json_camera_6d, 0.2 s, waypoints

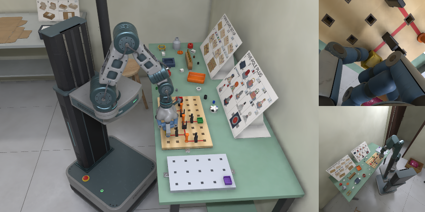R 41 127 1356, 5 82 57, 7 57 -82, 23, tips 0 -21 157, -15 0 129, 0 21 158, 23 0 97. Base. Camera 1042, 1 -75 -66
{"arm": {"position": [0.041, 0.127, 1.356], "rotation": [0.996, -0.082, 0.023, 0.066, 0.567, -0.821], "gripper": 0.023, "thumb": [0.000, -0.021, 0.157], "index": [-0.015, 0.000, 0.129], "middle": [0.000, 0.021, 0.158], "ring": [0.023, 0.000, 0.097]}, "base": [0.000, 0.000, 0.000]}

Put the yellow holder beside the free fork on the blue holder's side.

{"arm": {"position": [0.041, 0.129, 1.358], "rotation": [0.996, -0.083, 0.023, 0.066, 0.568, -0.821], "gripper": 0.007, "thumb": [0.000, -0.018, 0.156], "index": [-0.017, 0.000, 0.127], "middle": [0.000, 0.017, 0.157], "ring": [0.023, 0.000, 0.099]}, "base": [0.000, 0.000, 0.000]}
